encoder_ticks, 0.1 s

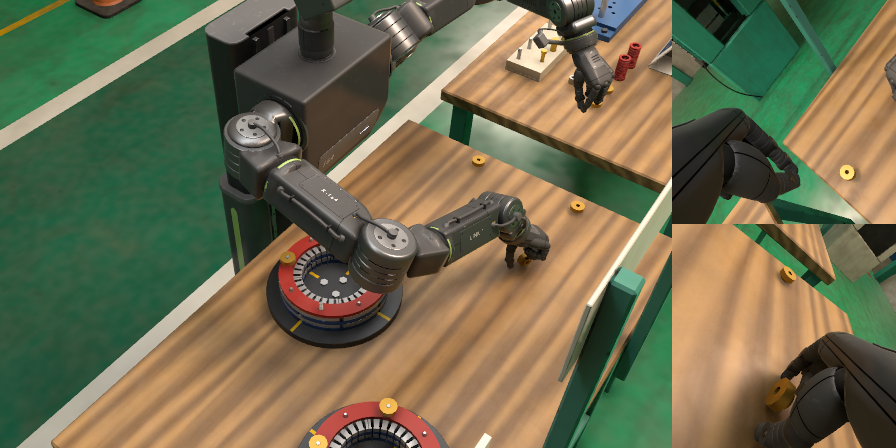R joints 82 11 -103 91 62 -44 28, 488 114 15, 4 -6 -100, 46 89 -3, 29, tips 12 10 104, 12 68 105, 5 37 62, -8 34 56, -18 33 50. L joints 141 88 -124 118 91 -68 14, 452 359 238, 0 0 -100, -95 30 0, 0, tips 12 -35 104, 15 -44 106, 5 -37 57, -8 -34 51, -18 -34 46. Torso joints 712. Base. Camera 801 -908 1172, -42 54 -72, 79 61 -1
2982,2177,873,3078,2754,1549,2363,29,12,10,104,12,68,105,5,37,62,-8,34,56,-18,33,50,3653,3053,639,3391,3083,1273,2203,0,12,-35,104,15,-44,106,5,-37,57,-8,-34,51,-18,-34,46,712,0,0,2048

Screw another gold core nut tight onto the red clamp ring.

3002,2090,782,3179,2353,1318,2579,29,12,10,104,12,68,105,5,37,62,-8,34,56,-18,33,49,3653,3051,640,3390,3084,1273,2204,0,13,-38,103,15,-41,105,5,-37,58,-8,-34,51,-17,-34,46,711,0,0,2048
